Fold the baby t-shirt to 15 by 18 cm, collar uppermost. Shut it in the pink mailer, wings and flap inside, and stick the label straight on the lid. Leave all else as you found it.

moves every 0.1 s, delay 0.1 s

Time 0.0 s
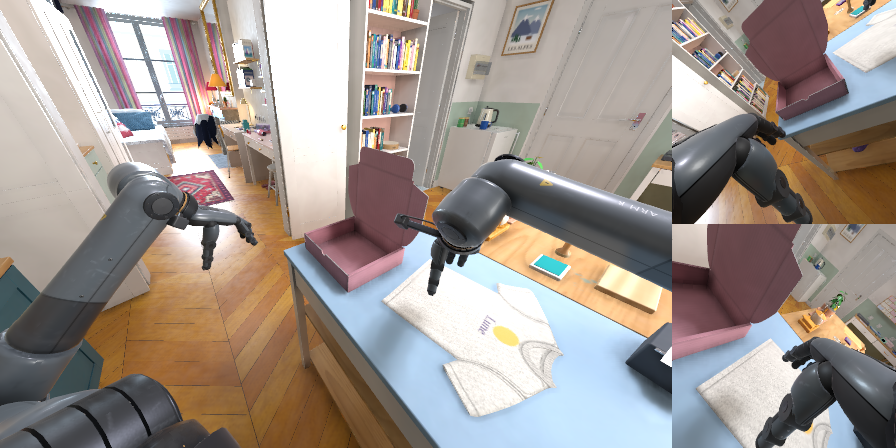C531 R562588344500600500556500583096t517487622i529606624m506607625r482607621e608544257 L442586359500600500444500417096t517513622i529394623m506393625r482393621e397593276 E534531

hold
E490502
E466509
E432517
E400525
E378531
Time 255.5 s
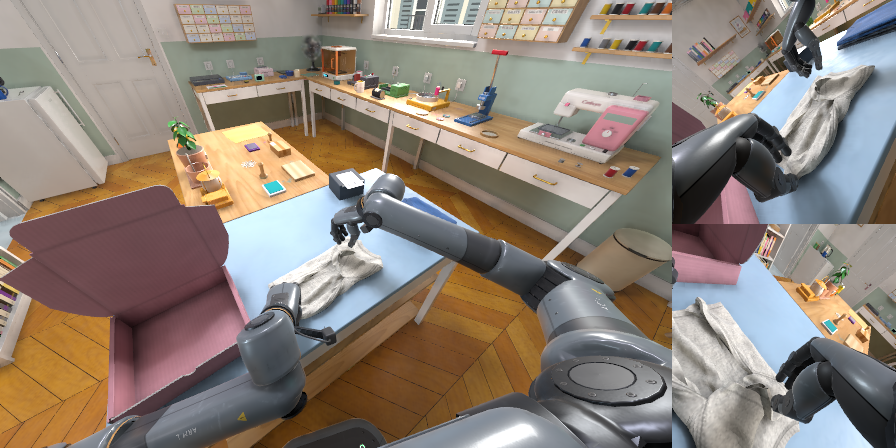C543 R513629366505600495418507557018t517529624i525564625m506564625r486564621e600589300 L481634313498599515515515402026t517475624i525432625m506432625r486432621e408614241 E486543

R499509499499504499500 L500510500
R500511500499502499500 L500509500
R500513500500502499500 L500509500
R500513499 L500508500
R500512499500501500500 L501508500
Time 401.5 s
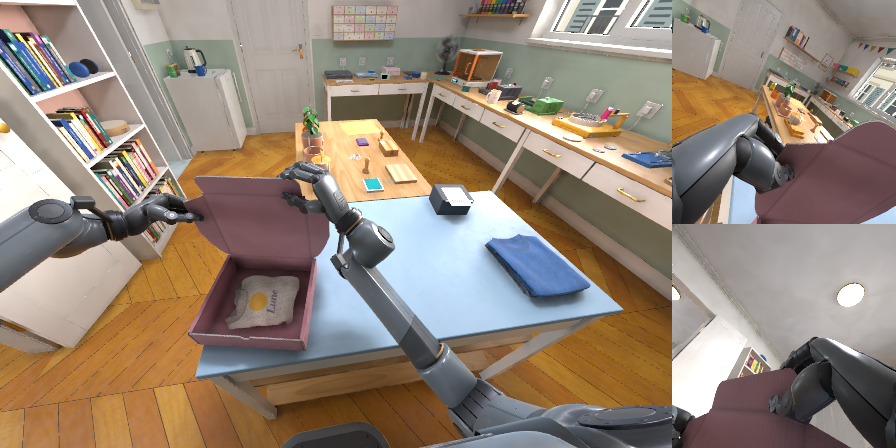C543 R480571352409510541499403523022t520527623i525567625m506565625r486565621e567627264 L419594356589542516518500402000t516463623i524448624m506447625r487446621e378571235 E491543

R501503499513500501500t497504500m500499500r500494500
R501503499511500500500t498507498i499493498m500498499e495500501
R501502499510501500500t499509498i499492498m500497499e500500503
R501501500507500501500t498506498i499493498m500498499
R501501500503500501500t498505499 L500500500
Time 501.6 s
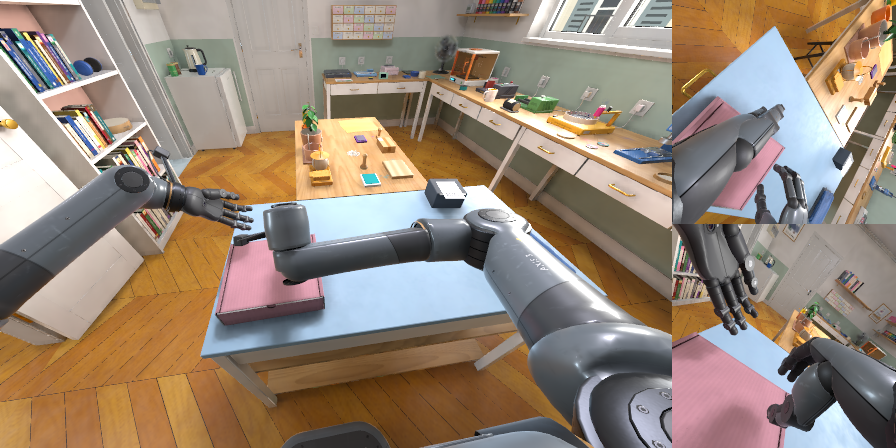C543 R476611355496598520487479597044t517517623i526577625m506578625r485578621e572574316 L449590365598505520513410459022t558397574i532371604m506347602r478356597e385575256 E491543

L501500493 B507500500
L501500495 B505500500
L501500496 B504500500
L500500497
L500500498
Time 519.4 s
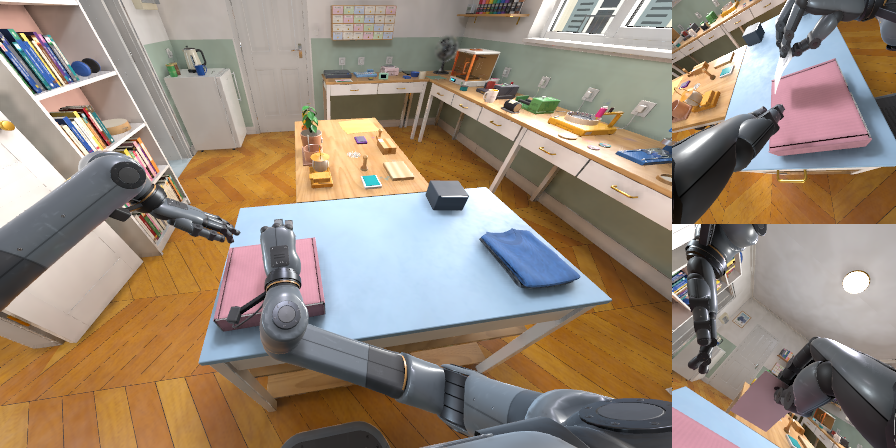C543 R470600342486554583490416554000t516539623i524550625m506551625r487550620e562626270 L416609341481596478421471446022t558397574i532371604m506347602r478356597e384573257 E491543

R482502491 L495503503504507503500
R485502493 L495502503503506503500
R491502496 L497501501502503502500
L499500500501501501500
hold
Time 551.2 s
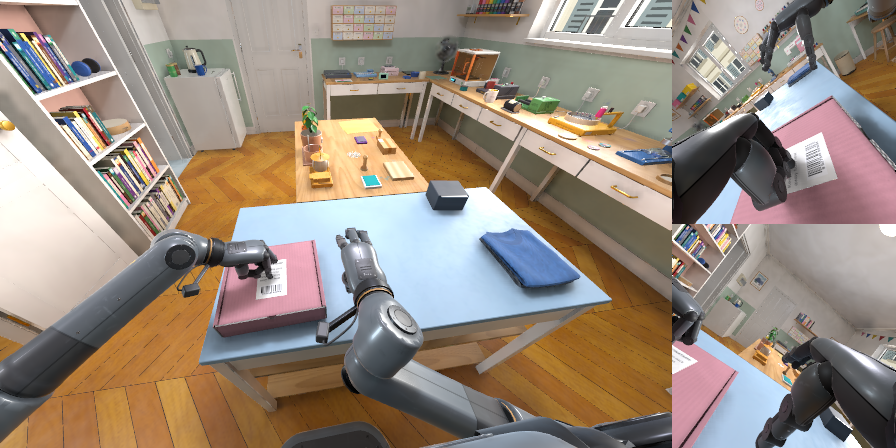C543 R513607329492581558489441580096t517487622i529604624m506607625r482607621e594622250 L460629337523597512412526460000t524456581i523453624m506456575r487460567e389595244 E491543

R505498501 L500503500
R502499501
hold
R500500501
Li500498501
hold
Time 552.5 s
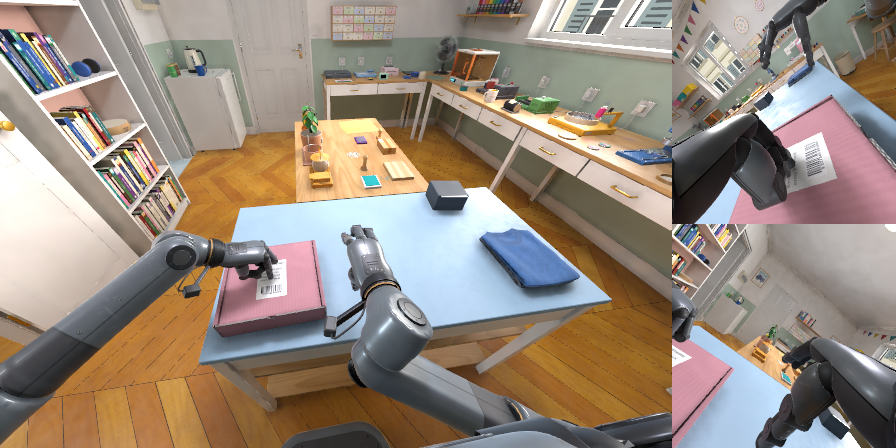C543 R515606330492582557489442581096t517487622i529604624m506607625r482607621e595621250 L460630337524596512412526460000t524456581i524452624m506456575r487460567e389595244 E491543

L500498500
L500496500
L500495499
L500495498
L501495494
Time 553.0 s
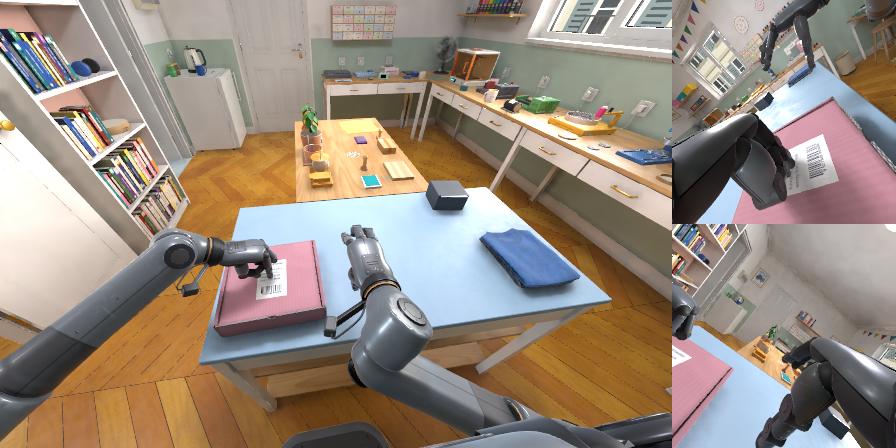C543 R515606330492582557489442581096t517487622i529604624m506607625r482607621e595621250 L460628337523597511412526459000t524456581i524453624m506456575r487460567e389595244 E491543

L502495489
L502497486
L503499485
L503503485
L502506488
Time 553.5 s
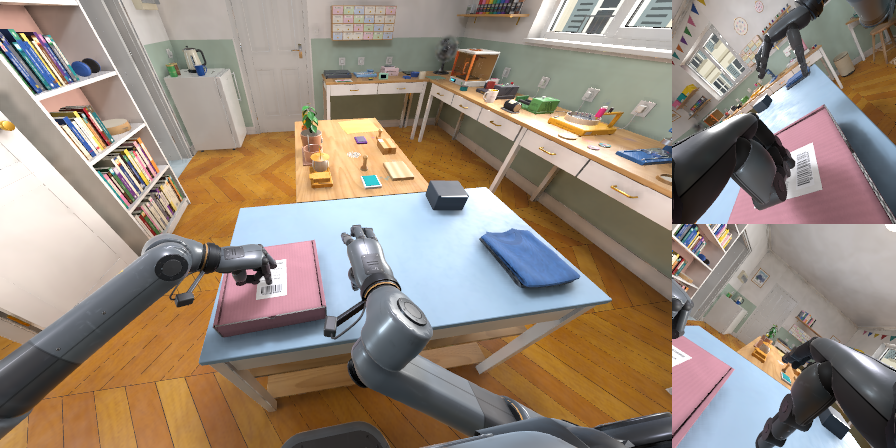C543 R515606330492582557489442581096t517487622i529604624m506607625r482607621e595621250 L461627331523597512412526459000t524456581i524453624m506456575r487460567e387594239 E491543

L501506493
L500505497
L500504500
L500504500
L500504500
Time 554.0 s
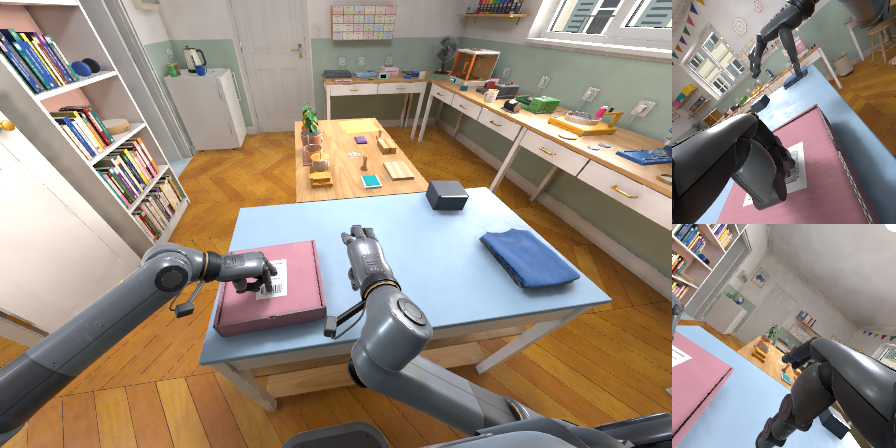C543 R515606330492582557489442581096t517487622i529604624m506607625r482607621e595621250 L462629328524597511412526459000t524456581i524453624m506456575r487460567e387594236 E491543

L500503500
L500503500i500501500
hold
hold
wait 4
R495501503497500500500
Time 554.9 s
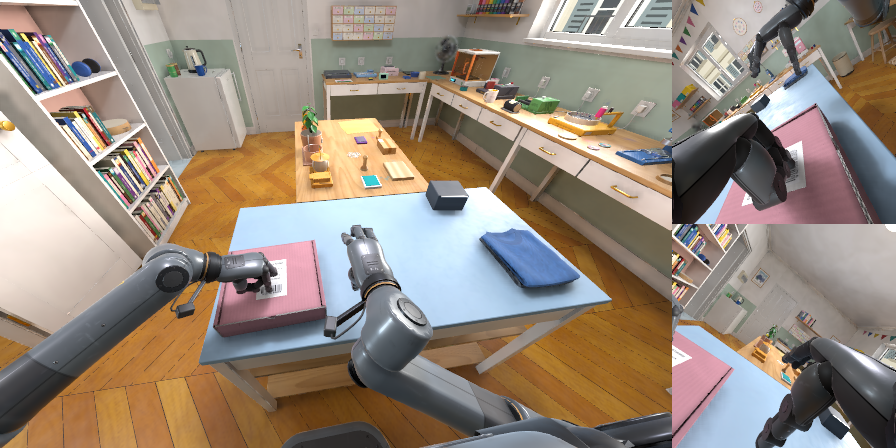C543 R515606330492582557489442581096t517487622i529604624m506607625r482607621e595621250 L462630328524596512412526460000t524456581i523453624m506456575r487460567e387594236 E491543

R490502506495499499500
R486503508494498498500
R485504509493497498500
R484505509491497498500
R483506509491497498500
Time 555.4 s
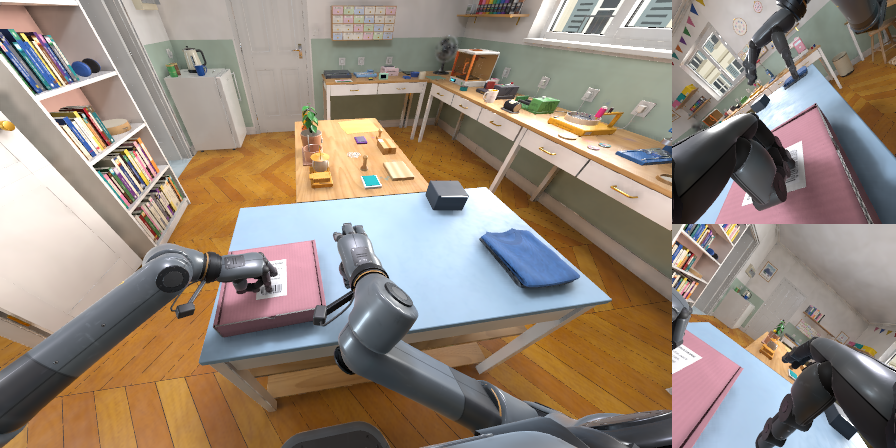C543 R510607333493587549486450585096t517487622i529604624m506607625r482607621e587624257 L462630328524596512412526460000t524456581i523453624m506456575r487460567e387594236 E491543

R482508509490497498500
R481509509490497498500
R481510509489496498500
R481511509489496497500
R481512508489496497500
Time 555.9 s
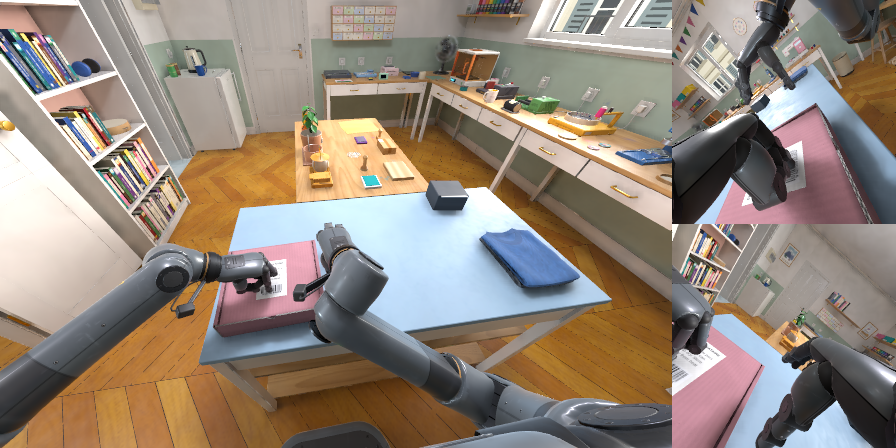C543 R500612337494595531479468592096t517487622i529604624m506607625r482607621e575625267 L462630328524596512412526460000t524456581i523453624m506456575r487460567e387594236 E491543

R481513506489496497500
R480515505490497498500
R480518503491497498500 Li500499500
R481519502492497499500e493495512
R484519502493497499500e500493516
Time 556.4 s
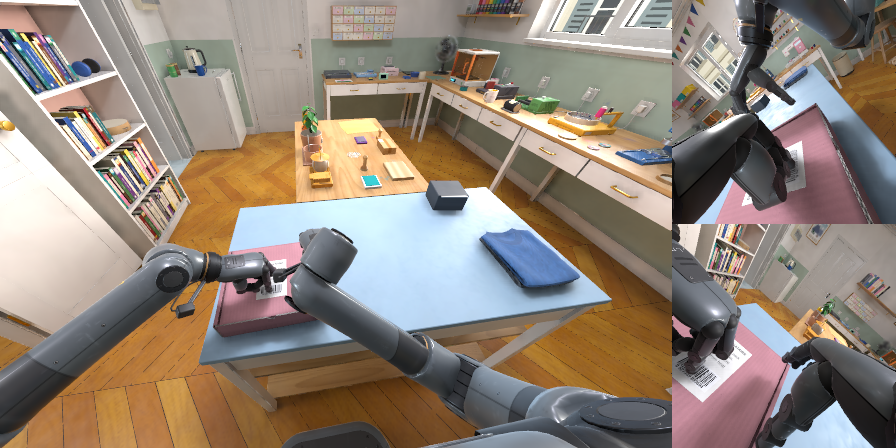C543 R490620340498599512471488595096t517487622i529604624m506607625r482607621e564624274 L462630328524596512412526460000t524456581i523453624m506456575r487460567e387594236 E491543

R491515502495498499500e501495510
R496511501496499499500e500498503 Li500498501
R499509500
R500507500
R500506501 Li500499500
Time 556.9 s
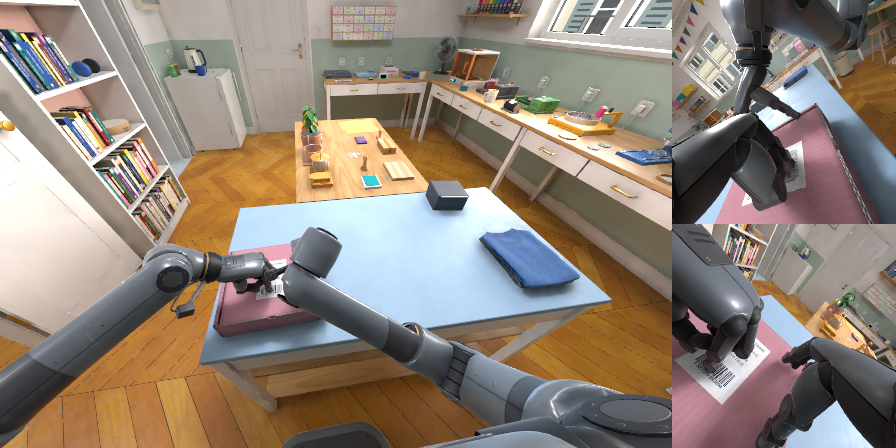C543 R485628340500600502468498595096t517487622i529604624m506607625r482607621e564622279 L462630328524596512412526460000t524456581i523453624m506456575r487460567e387594236 E491543

R500505501
hold
R501502500
Li500498501
hold
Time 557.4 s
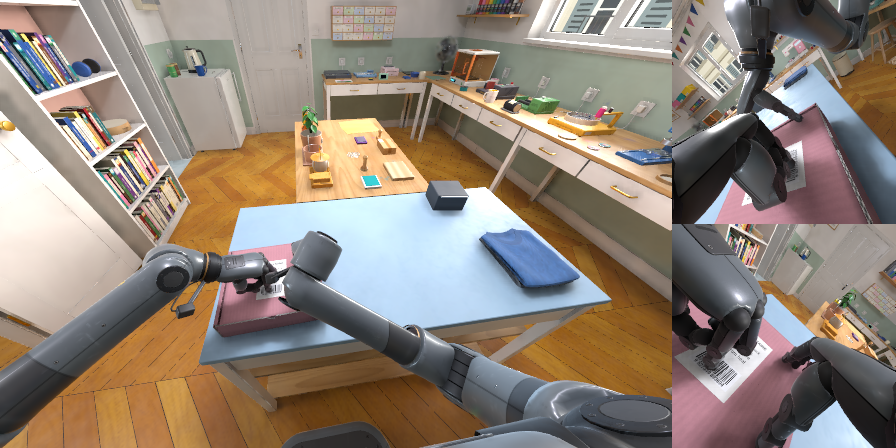C543 R485630340499600503468497595096t517487622i529604624m506607625r482607621e564622278 L462630328524596512412526460000t524456581i523453624m506456575r487460567e387594236 E491543

hold
R500503501 Li500499500
hold
R501504500
Li500498500
L500502502
Rm500499500 L500502504
L499502506
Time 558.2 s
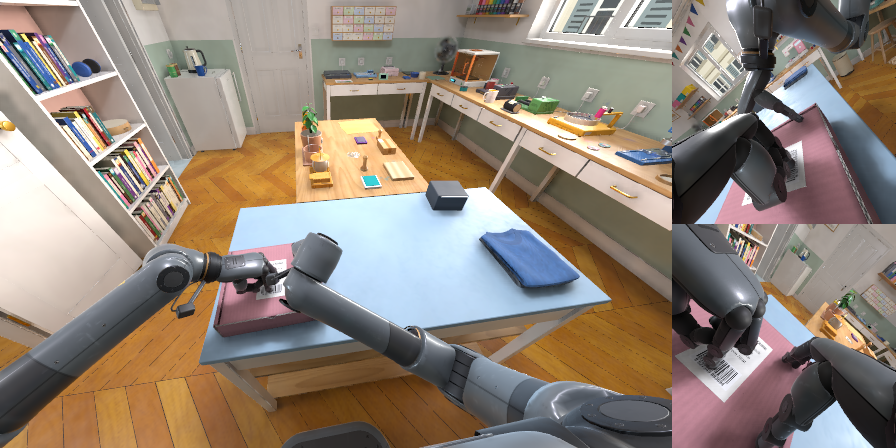C543 R485630340499600504468496595096t517487622i529604624m506608624r482607621e565623278 L462630328524596512412526460000t524456581i523453624m506456575r487460567e387594237 E491543

L499502507i500497501
L499502507
Rm500498501 L499502506
Rt501500500 Li500499500
L499502503
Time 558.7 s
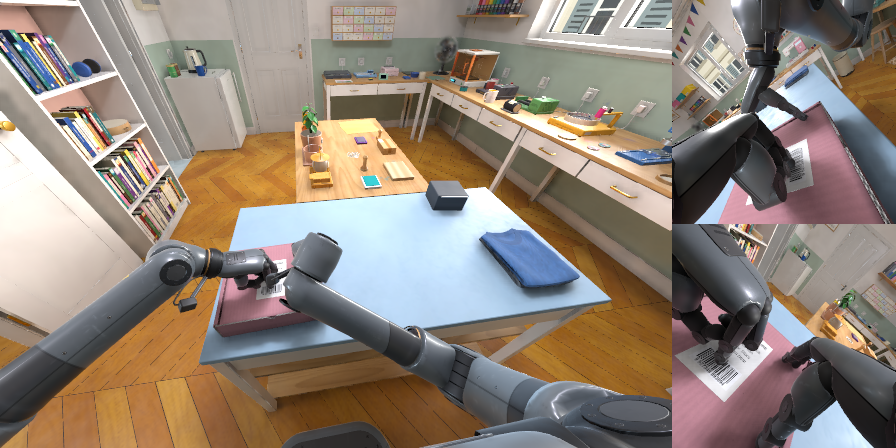C543 R485630340499600504468496595096t517487622i529604624m506608624r482607621e564623278 L461630331524596511412526460000t524456581i524452624m506456575r487460567e388595239 E491543

hold
hold
Li500499499
Rm500497501
Li500499500
hold
Li500498500
Rm500497502 Li500498500
Li500498500
Li500497500
Rm500497501 Li500497500
hold
Li500497500
Rt499500500m500497500 Li500496500
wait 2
L499502503
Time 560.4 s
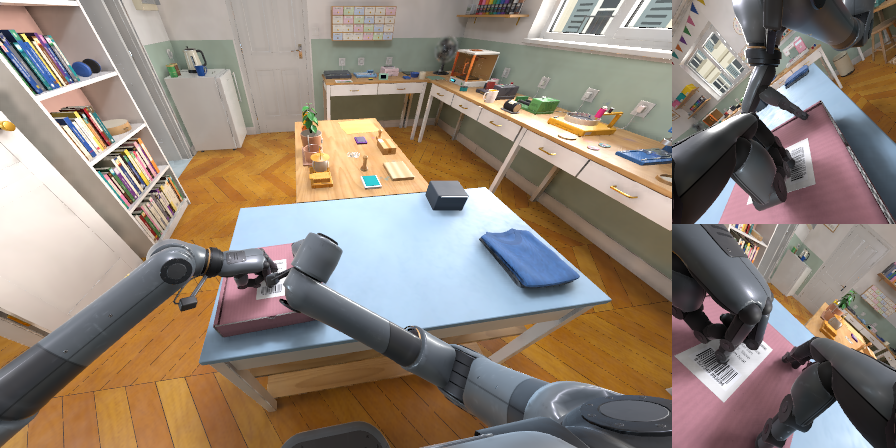C543 R485630340499600504468496595096t517487622i529604624m506607624r482607621e565623278 L461630331524596511412526460000t524456581i524452624m506456575r487460567e388595239 E491543

L499502504i500496501
L499502505
Rm500496501 L499502506
L499502507i500496501
L499502507
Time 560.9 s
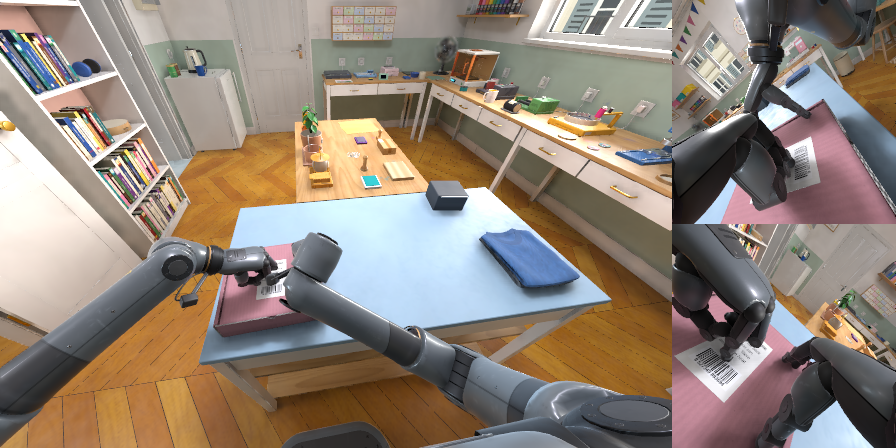C543 R485630340499600504468496595096t517487622i529604624m506607624r482607621e564623278 L461630333524596511412526460000t524456581i524451624m506456575r487460567e388595240 E491543

Rt501500500 L499502507
L498502508
L498502508
L498502508
Rt500501500 L498502508
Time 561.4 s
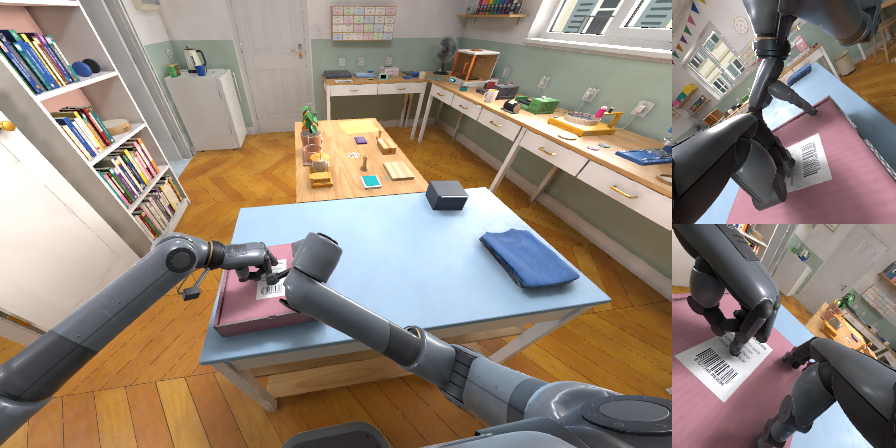C543 R485630340499600504468496595096t517487622i529604624m506607624r482607621e564623278 L460630337524596511412526460000t524456581i524451624m506456575r487460567e389596243 E491543

L499502509
L499502509
L498502508
L498502508i500496501
L498502508
